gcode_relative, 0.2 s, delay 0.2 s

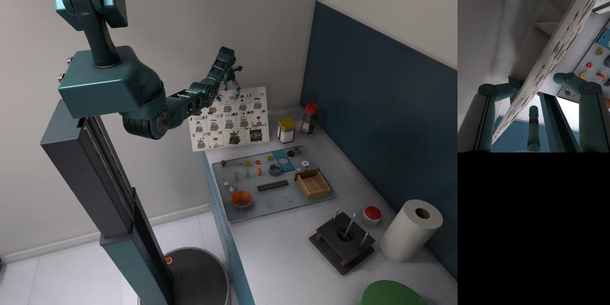R 411 539 249, -1 -7 -100, -8 -99 7, 62, tips 0 -24 152, 41 23 154, -41 24 154. Base. Camera 191 -666 991, 13 72 -68, 98 -21 -4

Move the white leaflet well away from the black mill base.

G91 G1 X0.0 Y0.0 Z0.0 A0.0 B0.0 C0.0 S50.9
M100 (thumb) 0.0 8.9 -3.2
